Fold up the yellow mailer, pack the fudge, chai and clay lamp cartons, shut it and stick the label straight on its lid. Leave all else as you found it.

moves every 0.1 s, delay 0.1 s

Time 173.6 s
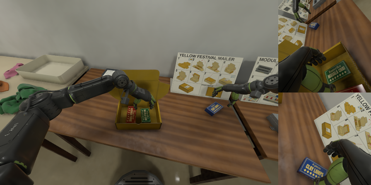C545 R623620353499600499449500586075t515502624i521592625m504592625r487593622l472594608e627558261 L497614337500600501401500486069t515495625i521411625m505411625r487411622l473412610e405571304 E500545

L440487491500483499500
L441487490500483500500e453486466
L442486490500484500500
L443486491499484500500
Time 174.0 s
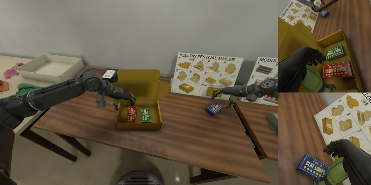C545 R624622353500600500449500586075t515502624i521592625m504592625r487593622l472594608e628558262 L473608333500600501408501462069t515495625i521411625m505411625r487411622l474413610e384566289 E500545

L443487491499484500500
R499499500 L442487491500484500500
L441487491500484500500
L442487491499484501500
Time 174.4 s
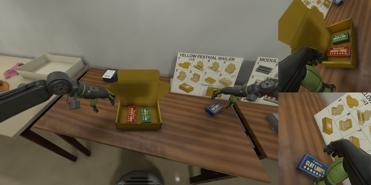C545 R624622354500600500449500586075t515502624i521592625m504592625r487593622l472594608e627558262 L451604330501600501418501443069t515495625i521411625m505411625r487411622l474413610e373562273 E500545

L446488491499485501500
R500499499 L466492494500491500500
hold
hold
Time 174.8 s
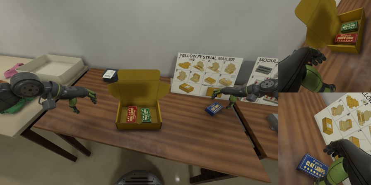C545 R625622354500600500449500586075t515502624i521592625m504592625r487593622l472594608e628558263 L433600328500600500429501429069t515495625i521411625m505411625r487411622l474413610e366556255 E500545

hold
hold
hold
L499499498
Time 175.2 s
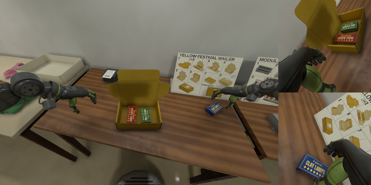C545 R624622354500600500449500586075t515502624i521592625m504592625r487593622l472594608e627558262 L433600327500600500429500430069t515495625i521411625m505411625r487411622l474413610e366556255 E500545

R498497499 L499500498
L500500499
hold
hold
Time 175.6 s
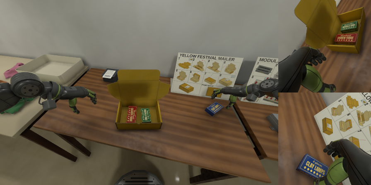C545 R624622354500600500449500586075t515502624i521592625m504592625r487593622l472594608e628558262 L434600327500600500429500430069t515495625i521411625m505411625r487411622l474413610e366556255 E500545

hold
R500513499t500504500i500494500m500495500r500496500l500496502
R500526500
R500529500t500504500m500495500r500496500
R500525500t501500500i500499500m500499500r500496500l500497501
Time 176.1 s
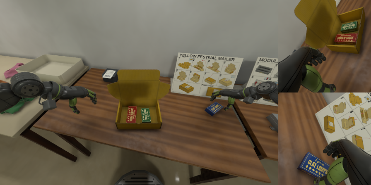C545 R624629354500600500449500586068t515505624i521587625m504588625r487589622l472590609e627561264 L434600327500600500429500430069t515495625i521411625m505411625r487411622l474413610e366556255 E500545

R500524499t501511500i500494500m500497500
R499521499t500503500i500499500m500498500
R500512499t500513500i500493500m500496500
R500504499t500497500i500502500m500499500
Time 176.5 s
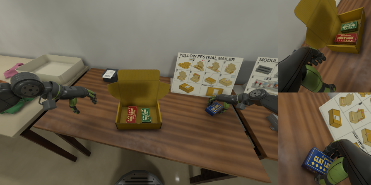C545 R624639354500600500449500586059t515511625i521584625m504585625r487586622l472588610e625565266 L434600327500600500429500430069t515495625i521411625m505411625r487411622l474413610e366556255 E500545

Rm500501500
Rt500494500i500503500m500501500
R499498499t500503500i500495500m500495500r500495500l500497500
Rt500504500i500495500m500495500
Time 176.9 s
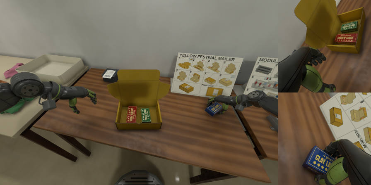C545 R624640354500600500449500586061t515509625i521585625m504585625r487586622l472588610e625565266 L434600327500600500429500430069t515495625i521411625m505411625r487411622l474413610e366556255 E500545

Ri500495500m500495500r500495500l500497499
Rt500499500i500495500m500501500r500495500l500497499
Ri500499500m500499500r500494500l500495500
Rt500506500i500498500m500498500l500494500
